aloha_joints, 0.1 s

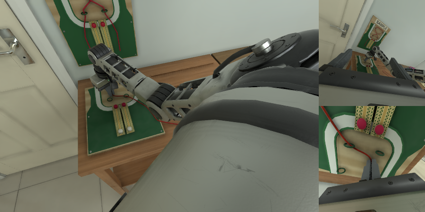R joints 37 12 -5 62 12 -92 3, 555 -299 829, 12 -2 -99, 8 100 -1, 3. L joints 5 39 -6 138 -104 43 0, 399 93 1147, 55 -83 -7, -78 -54 32, 110. Torso joints 476. Base. Head -52 52. Camera 87 -59 1342, 38 -48 -79, -78 -62 0
[0.095, 0.683, -0.097, 2.407, -1.809, 0.756, -0.005, 1.00, 0.650, 0.210, -0.080, 1.084, 0.202, -1.608, 0.049, 0.03, 0.476, 0.000, 0.000, 0.000, -0.902, 0.907]

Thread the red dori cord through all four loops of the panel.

[0.095, 0.683, -0.097, 2.407, -1.808, 0.756, -0.005, 1.00, 0.640, 0.176, -0.064, 1.103, 0.151, -1.589, 0.186, 0.00, 0.476, 0.000, 0.000, 0.000, -0.901, 0.906]
